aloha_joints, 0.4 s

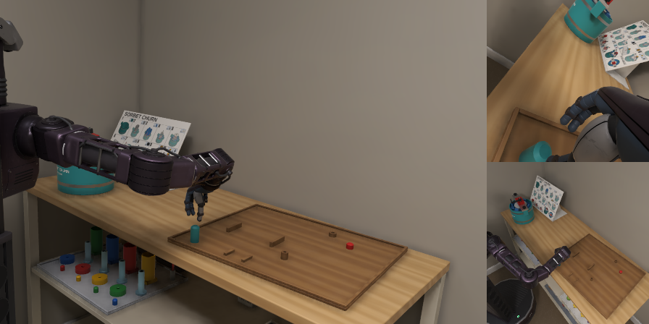R joints 103 112 -106 99 118 -69 -68, 286 -462 88, 1 0 -100, 67 74 1, 37, tips 13 14 105, 20 64 105, 5 64 105, -8 34 56, -18 33 50. Torso joints 624. Base. Camera -930 -875 547, 95 22 -22, 24 -97 7
[1.791, 1.961, -1.856, 1.736, 2.067, -1.202, -1.181, 0.46, 0.013, 0.014, 0.105, 0.020, 0.064, 0.105, 0.005, 0.064, 0.105, -0.008, 0.034, 0.056, -0.018, 0.033, 0.050, 0.624, 0.000, 0.000, 0.000]

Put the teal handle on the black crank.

[1.775, 1.973, -1.869, 1.719, 2.079, -1.204, -1.231, 0.46, 0.013, 0.014, 0.105, 0.020, 0.064, 0.105, 0.005, 0.064, 0.105, -0.009, 0.034, 0.055, -0.018, 0.033, 0.049, 0.623, 0.000, 0.000, 0.000]
